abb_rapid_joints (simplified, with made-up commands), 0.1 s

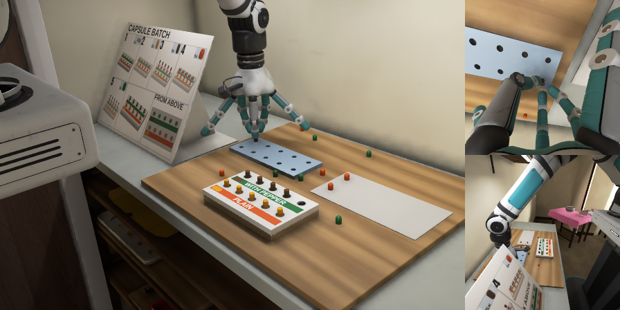R joints -19 55 84 0 41 -31, 637 197 51, 0 0 -100, 64 77 0, 18, tips 0 -17 147, 113 -37 129, 10 14 147, -10 14 147, -113 -37 129. Torso joints 807. Base. Camera 2 -589 451, 53 74 -41, 79 -61 -8
MoveAbsJ [-18.8,55.2,83.7,0.0,41.1,-31.3], v10, fine, tool0;
g_MoveTo 17.9;
Set_thumb [0.0,-17.0,146.9];
Set_index [113.2,-36.9,128.8];
Set_middle [9.9,13.6,146.7];
Set_ring [-10.1,13.7,147.0];
Set_little [-113.1,-36.7,128.8];
Set_torso [806.8];
Set_base [0.0,0.0,0.0];

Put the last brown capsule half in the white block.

MoveAbsJ [-18.7,56.3,83.5,0.0,40.2,-31.3], v80, fine, tool0;
g_MoveTo 12.4;
Set_thumb [0.0,-13.0,146.9];
Set_index [113.0,-36.8,129.0];
Set_middle [7.9,10.6,146.7];
Set_ring [-7.6,10.2,147.0];
Set_little [-113.2,-36.7,128.7];
Set_base [0.1,-0.1,0.0];
